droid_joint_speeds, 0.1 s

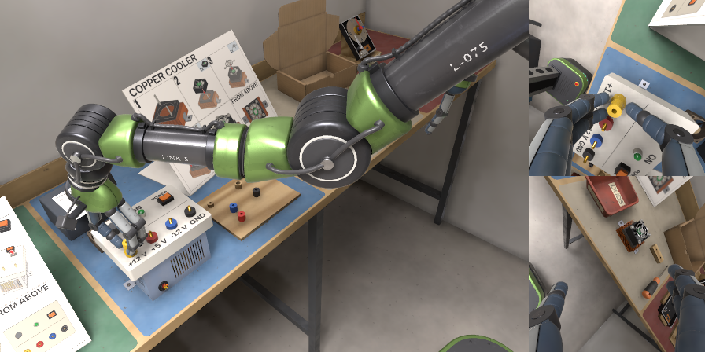R joints -14 -3 116 20 -112 31, 491 -79 172, 57 14 -81, 80 -30 51, 126, tips 0 -75 146, 12 74 147, -12 74 147. L joints 45 39 54 7 -68 165, 530 662 145, -19 -12 -97, 83 50 -23, 21, tips 0 20 145, 12 -18 147, -12 -19 146. Torso joints 781. Base. Camera -64 722 703, 66 -41 -63, -57 -82 -7

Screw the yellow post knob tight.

[0.00, 0.00, 0.00, 0.00, 0.00, 0.00, 0.00, 0.000, 0.000, 0.000, 0.000, 0.000, 0.000, 0.000, 0.000, 0.000, 0.00, 0.00, 0.00, 0.00, 0.00, 0.00, 0.83, 0.000, 0.000, 0.000, 0.000, 0.000, 0.000, 0.000, 0.000, 0.000, 0.000, 0.000, 0.000, 0.00]
